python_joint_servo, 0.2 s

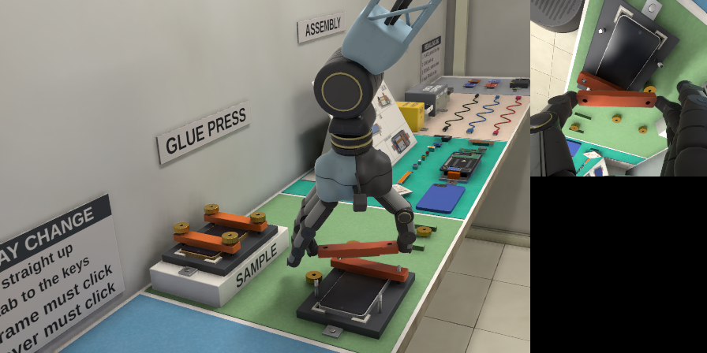R joints -23 18 -7 125 -15 35 -17, 577 103 926, 11 -16 -98, 71 70 -3, 123, tips 0 -77 176, 30 99 175, 0 69 178, -30 95 176. Torso joints 433. Base. Camera 33 704 1334, 74 -58 -34, -64 -77 -7
arm.servo_j([-0.405, 0.307, -0.129, 2.181, -0.255, 0.604, -0.292])
arm.gripper.move(0.123)
arm.move_thumb(0.000, -0.077, 0.176)
arm.move_index(0.030, 0.099, 0.175)
arm.move_middle(0.000, 0.069, 0.178)
arm.move_ring(-0.030, 0.095, 0.176)
torso.move(0.433)
base.move(0.000, 0.000, 0.000)

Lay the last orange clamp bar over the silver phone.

arm.servo_j([-0.340, 0.304, -0.057, 2.181, -0.284, 0.609, -0.261])
arm.gripper.move(0.108)
arm.move_thumb(0.000, -0.067, 0.178)
arm.move_middle(0.000, 0.054, 0.179)
